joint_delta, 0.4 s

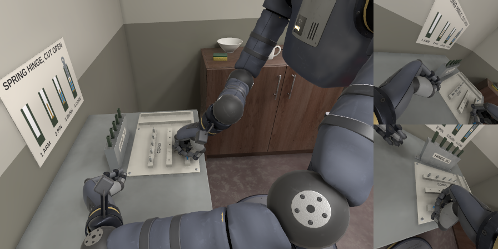R joints 23 -1 -66 96 -18 -110 93, 414 38 12, 3 2 -100, 82 -57 2, 0, tips 17 40 100, 20 53 101, 6 44 69, -10 41 61, -21 40 56. L joints 44 30 -51 46 135 -63 -26, 590 139 70, -37 -86 -35, -92 40 0, 0, tips 14 -39 123, 22 -48 125, 4 -49 125, -12 -51 122, -28 -53 110. Torso joints 790. Base. Camera 436 547 499, -4 -81 -58, -100 7 -3

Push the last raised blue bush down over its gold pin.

R493501497469505520506500t501497506i499501505m500500500r500500500l500500499 L506493499483500492497500t501497500i500498500m500500499r500500500l500500500 T498 B500500500
